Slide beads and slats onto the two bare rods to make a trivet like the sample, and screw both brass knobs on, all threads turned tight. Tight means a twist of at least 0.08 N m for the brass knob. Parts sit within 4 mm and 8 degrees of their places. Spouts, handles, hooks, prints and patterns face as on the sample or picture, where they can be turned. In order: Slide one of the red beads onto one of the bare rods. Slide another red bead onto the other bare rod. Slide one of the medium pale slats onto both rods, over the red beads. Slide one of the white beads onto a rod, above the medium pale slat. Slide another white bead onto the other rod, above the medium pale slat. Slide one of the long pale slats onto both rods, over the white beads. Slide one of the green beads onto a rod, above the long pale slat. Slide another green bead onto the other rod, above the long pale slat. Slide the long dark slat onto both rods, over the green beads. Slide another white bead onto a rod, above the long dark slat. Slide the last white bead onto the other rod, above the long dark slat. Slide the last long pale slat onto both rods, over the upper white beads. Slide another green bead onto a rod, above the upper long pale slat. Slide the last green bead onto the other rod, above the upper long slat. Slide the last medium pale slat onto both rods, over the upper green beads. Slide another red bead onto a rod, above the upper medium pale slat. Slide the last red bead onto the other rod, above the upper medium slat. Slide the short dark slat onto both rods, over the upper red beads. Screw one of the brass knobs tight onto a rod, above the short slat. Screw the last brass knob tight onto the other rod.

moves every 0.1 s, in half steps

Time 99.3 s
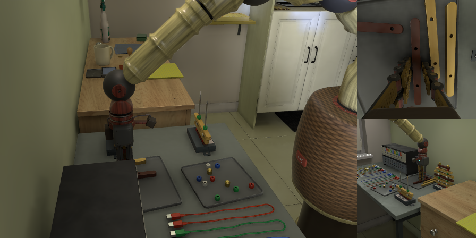C528 R468643438500600500476500597023e551511453

hold
hold
hold
hold
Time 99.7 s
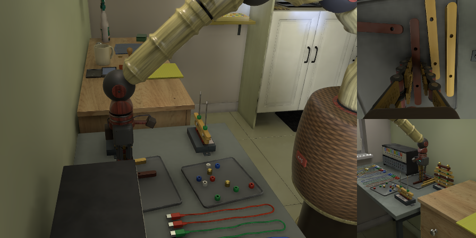C528 R468644438500600500476500597016e551511453

hold
hold
hold
hold
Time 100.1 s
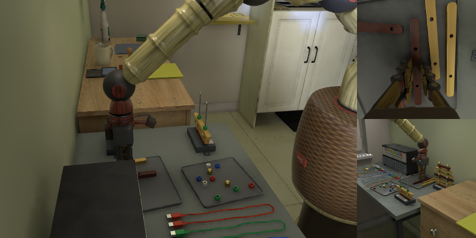C528 R468644438500600500476500597015e551511453

hold
R504482502
R504466502
R504438505500496500500
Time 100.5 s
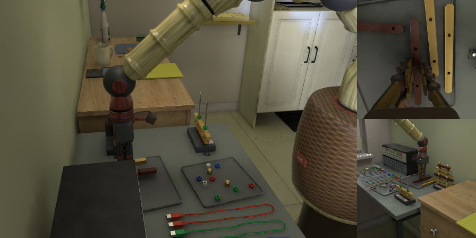C528 R468639438500600500476500597015e552509453

R508416509500490500500
R515408516500480500500
R522416521500468500500
R527426527499462498500
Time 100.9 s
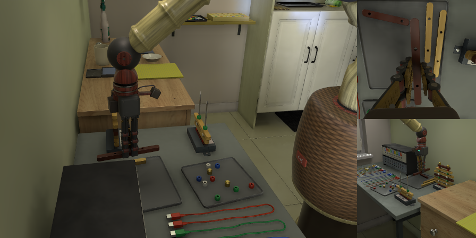C528 R471622442499600500459500591015e558496455

R529432533500462497500
R535440536500462497500
R539446538500460500500
R544450544500460500500
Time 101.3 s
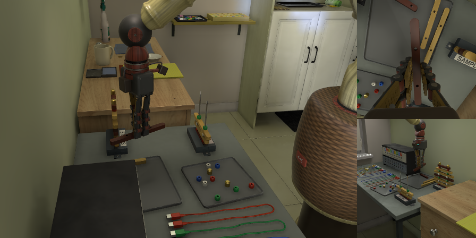C528 R479610449499600500434500575015e566484460

R546454547502462499500
R548462549500462497500
R549466550500462497500
R550470552499462498500
